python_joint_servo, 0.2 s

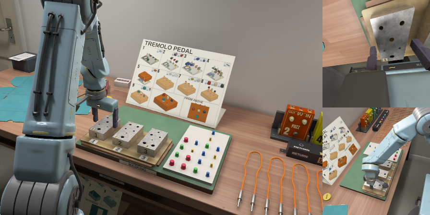R joints -20 30 5 113 -15 43 16, 485 182 937, 0 0 -100, -1 -100 0, 70. Torso joints 520. Base. Camera -200 -325 1441, 82 32 -47, 39 -92 6
arm.servo_j([-0.342, 0.523, 0.081, 1.973, -0.259, 0.749, 0.278])
arm.gripper.move(0.070)
torso.move(0.520)
base.move(0.000, 0.000, 0.000)

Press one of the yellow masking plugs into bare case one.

arm.servo_j([-0.299, 0.495, 0.084, 1.982, -0.261, 0.772, 0.227])
